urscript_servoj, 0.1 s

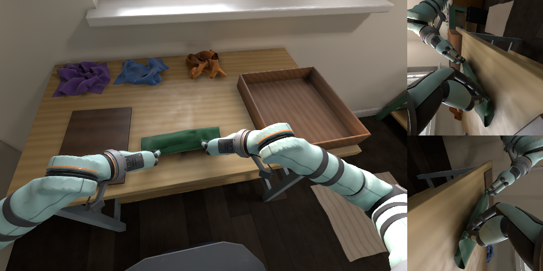R joints 30 49 -30 135 62 -70 -16, 448 -111 33, 60 0 -80, 3 100 2, 0, tips 13 36 103, 18 44 105, 3 45 104. L joints 36 46 -39 135 55 -73 -8, 441 73 32, 59 0 -80, -3 100 -2, 0, tips 13 -35 103, 18 -46 105, 4 -45 104. Torso joints 153. Base. Camera 200 -16 489, 53 -14 -84, -18 -98 5
servoj([0.5295, 0.8563, -0.5289, 2.3483, 1.0745, -1.2290, -0.2877]) # right
rq_move(255) # right
set_thumb([0.013, 0.036, 0.103]) # right
set_index([0.018, 0.044, 0.105]) # right
set_middle([0.003, 0.045, 0.104]) # right
servoj([0.6341, 0.7968, -0.6723, 2.3492, 0.9685, -1.2781, -0.1372]) # left
rq_move(255) # left
set_thumb([0.013, -0.035, 0.103]) # left
set_index([0.018, -0.046, 0.105]) # left
set_middle([0.004, -0.045, 0.104]) # left
set_torso([0.153])
set_base([0.000, 0.000, 0.0000])

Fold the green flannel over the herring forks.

servoj([0.4655, 0.8321, -0.5285, 2.3617, 0.9532, -1.1643, -0.3517]) # right
set_thumb([0.014, 0.043, 0.100]) # right
set_index([0.017, 0.038, 0.102]) # right
set_middle([0.004, 0.044, 0.104]) # right
servoj([0.5755, 0.7764, -0.6823, 2.3646, 0.8317, -1.2356, -0.1771]) # left
rq_move(254) # left
set_thumb([0.014, -0.042, 0.101]) # left
set_index([0.017, -0.040, 0.103]) # left
set_middle([0.004, -0.044, 0.103]) # left
